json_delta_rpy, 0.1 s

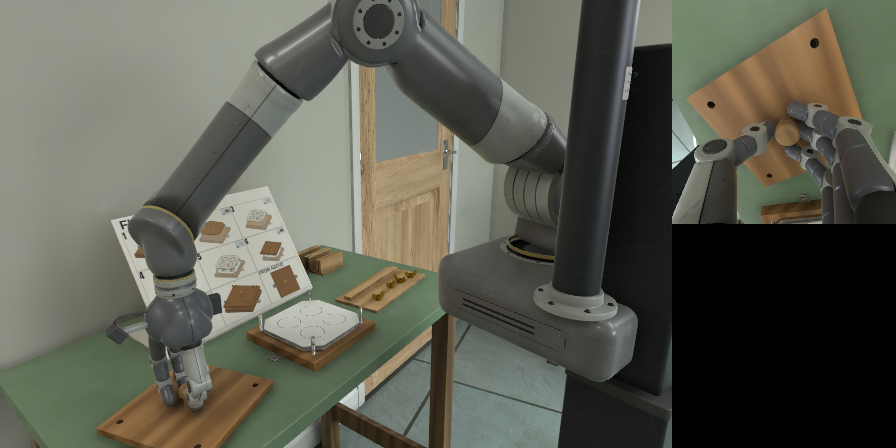R 348 519 838, 0 1 -100, 100 1 0, 24, tips 0 -21 175, 30 13 175, 0 26 179, -30 13 175. Base. Camera -293 671 1279, 79 -55 -27, -58 -81 -3

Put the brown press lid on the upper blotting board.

{"arm": {"position": {"x": 0.1, "y": 0.3, "z": 6.0}, "grip": 0.06}}
